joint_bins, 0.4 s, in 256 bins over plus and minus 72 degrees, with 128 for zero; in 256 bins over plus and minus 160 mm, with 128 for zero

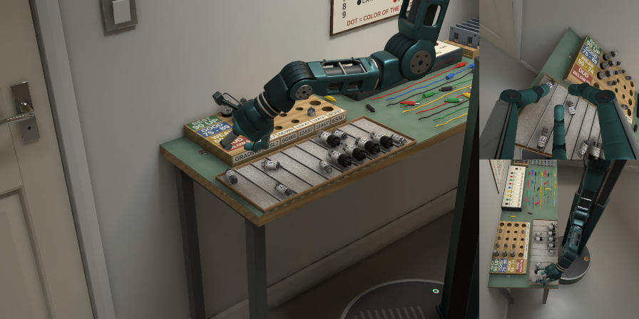R joints -15 5 90 -22 -50 149, 522 -11 131, 30 -60 -74, -81 -57 13, 36, tips 0 -26 153, 23 13 152, -23 13 152. Torso joints 824. Base. Camera 590 1357 859, -4 -87 -49, -100 8 -4

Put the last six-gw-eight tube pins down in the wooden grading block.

127 126 132 128 127 128 62 128 128 128 128 128 128 128 128 128 128 129 128 128
